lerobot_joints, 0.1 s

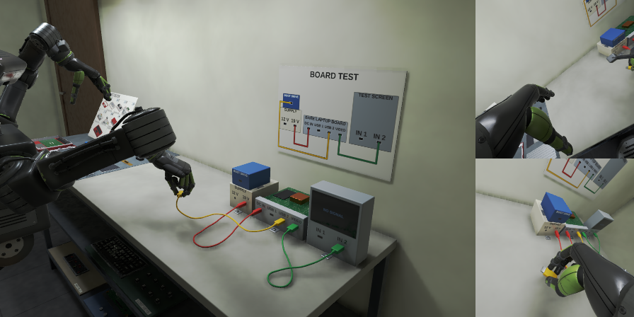R joints 122 42 -116 124 -108 90 -58, 455 -201 94, 7 5 -100, 74 -67 2, 10, tips 17 33 124, 24 59 126, 5 57 124, -10 40 63, -20 39 55. L joints 142 41 -80 111 108 -104 73, 332 133 359, 0 0 -100, -100 0 0, 96, tips 15 12 123, 21 -106 124, 4 -106 125, -13 -107 122, -28 -104 102. Torso joints 327. Base. Camera -61 -1048 521, 63 71 -31, 75 -67 0
{"right_j1.pos": 121.5, "right_j2.pos": 42.2, "right_j3.pos": -116.1, "right_j4.pos": 123.8, "right_j5.pos": -108.4, "right_j6.pos": 89.7, "right_j7.pos": -57.5, "right_grip.pos": 11, "right_thumb_x.pos": 17.4, "right_thumb_y.pos": 32.7, "right_thumb_z.pos": 124.2, "right_index_x.pos": 24.0, "right_index_y.pos": 58.8, "right_index_z.pos": 125.6, "right_middle_x.pos": 4.7, "right_middle_y.pos": 57.5, "right_middle_z.pos": 124.3, "right_ring_x.pos": -10.0, "right_ring_y.pos": 40.1, "right_ring_z.pos": 62.7, "right_little_x.pos": -20.4, "right_little_y.pos": 38.5, "right_little_z.pos": 55.1, "left_j1.pos": 141.6, "left_j2.pos": 41.2, "left_j3.pos": -80.0, "left_j4.pos": 111.5, "left_j5.pos": 107.9, "left_j6.pos": -103.9, "left_j7.pos": 73.4, "left_grip.pos": 100, "left_thumb_x.pos": 15.0, "left_thumb_y.pos": 12.0, "left_thumb_z.pos": 123.1, "left_index_x.pos": 21.1, "left_index_y.pos": -105.6, "left_index_z.pos": 124.2, "left_middle_x.pos": 4.0, "left_middle_y.pos": -106.2, "left_middle_z.pos": 125.3, "left_ring_x.pos": -12.6, "left_ring_y.pos": -106.9, "left_ring_z.pos": 121.5, "left_little_x.pos": -28.2, "left_little_y.pos": -104.4, "left_little_z.pos": 102.2, "t1.pos": 327.2, "forward.pos": 0.0, "left.pos": 0.0, "turn_left.pos": 0.0}

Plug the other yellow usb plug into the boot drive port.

{"right_j1.pos": 122.5, "right_j2.pos": 41.6, "right_j3.pos": -117.4, "right_j4.pos": 118.5, "right_j5.pos": -104.3, "right_j6.pos": 95.4, "right_j7.pos": -49.8, "right_grip.pos": 0, "right_thumb_x.pos": 21.1, "right_thumb_y.pos": 69.8, "right_thumb_z.pos": 106.1, "right_index_x.pos": 20.2, "right_index_y.pos": 39.3, "right_index_z.pos": 116.9, "right_middle_x.pos": 5.2, "right_middle_y.pos": 41.8, "right_middle_z.pos": 115.0, "right_ring_x.pos": -10.2, "right_ring_y.pos": 39.8, "right_ring_z.pos": 63.0, "right_little_x.pos": -19.6, "right_little_y.pos": 38.4, "right_little_z.pos": 54.8, "left_j1.pos": 141.6, "left_j2.pos": 41.2, "left_j3.pos": -80.0, "left_j4.pos": 111.5, "left_j5.pos": 107.9, "left_j6.pos": -103.9, "left_j7.pos": 73.4, "left_grip.pos": 100, "left_thumb_x.pos": 15.0, "left_thumb_y.pos": 12.0, "left_thumb_z.pos": 123.1, "left_index_x.pos": 21.1, "left_index_y.pos": -105.6, "left_index_z.pos": 124.2, "left_middle_x.pos": 4.0, "left_middle_y.pos": -106.2, "left_middle_z.pos": 125.3, "left_ring_x.pos": -12.6, "left_ring_y.pos": -106.9, "left_ring_z.pos": 121.5, "left_little_x.pos": -28.2, "left_little_y.pos": -104.4, "left_little_z.pos": 102.2, "t1.pos": 327.4, "forward.pos": 0.1, "left.pos": 0.1, "turn_left.pos": 0.0}
